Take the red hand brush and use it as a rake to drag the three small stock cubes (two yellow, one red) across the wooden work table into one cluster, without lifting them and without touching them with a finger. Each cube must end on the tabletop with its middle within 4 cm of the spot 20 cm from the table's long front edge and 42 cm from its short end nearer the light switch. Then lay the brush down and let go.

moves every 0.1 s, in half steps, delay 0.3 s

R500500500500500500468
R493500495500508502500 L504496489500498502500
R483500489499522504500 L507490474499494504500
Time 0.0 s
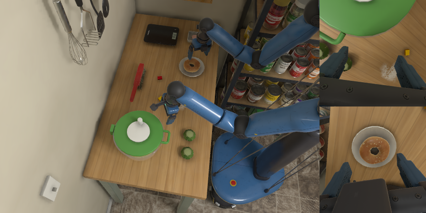C561 R556789491495600502406496466094e627757458 L508779392486599508474489596094e586746359

R469500480497540505500 L513482452499488506500
R456502472496560509500 L517476431500484510500
R444504466494572511500 L520472416498482513500
R439504461492578512500 L522470410498480513500
R437502462490582512500 L522468410498480513500
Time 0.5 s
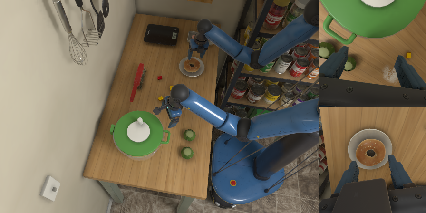C561 R551790489492600502401493488062e625757457 L510776385481598506468488594094e589749356

R437504462490584512500 L521468412499480515500
R435504462488584513500 L521470412501480514500
R437504462484582513500 L523470412501480514500
R437504462484580513500 L523468412501480514500
R437504462482580514500 L523468412503482514500
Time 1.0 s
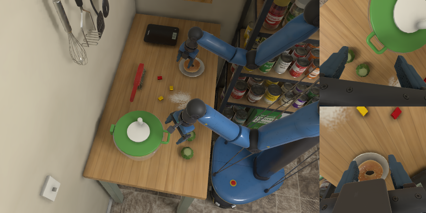C561 R533791478484599504422485561062e618755455 L516768360467595501453482586094e599755347

R437502462481582516500 L521470414503482514500
R437502462480582514500 L520470416503482514500
R437504462478580515500 L517476433502486512500
R437504462477580515500 L511482453500490508500
R438504464475578515500 L507490474499494504500
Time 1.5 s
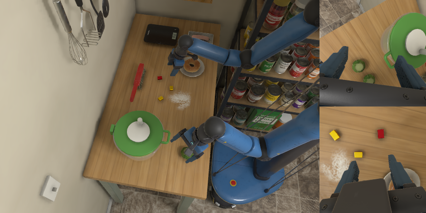C561 R516792468474596505490492599062e609751452 L522759336455589497441473576094e608759339

R438504464473578516500 L502496489
R438504464472578514500
R438502464470578514500
R437502462469578517500
R437502462469578517500
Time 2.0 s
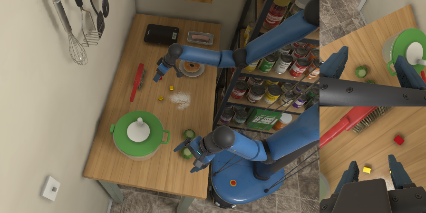C561 R498794457465594506560518578062e599744449 L524756327450587495438469572094e611760336

R439502463468572515500
R444502466468566515500
R456502472474554511500
R470500482481538508500
R484500491489522506500
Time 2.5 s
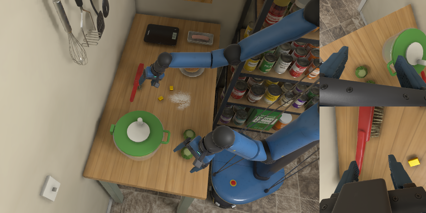C561 R479795446456590507590544505062e584730443 L524756327450587494438469572094e611759336

hold
R500498500
hold
hold
L500500500
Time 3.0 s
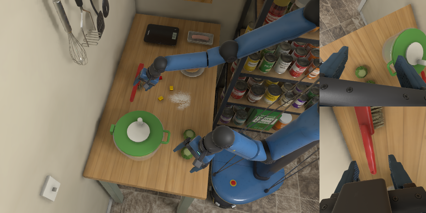C561 R475795443453588507587547483062e580724442 L524756327450587495438469572094e611759336

L500504500
Re500510500 L500508500e502510500
Re502520502 L502512500e500516500
Re504526501 L502514500e498520500
Re504528501 L500518500e498522500
R500498500e504530501 L500522500e498524500
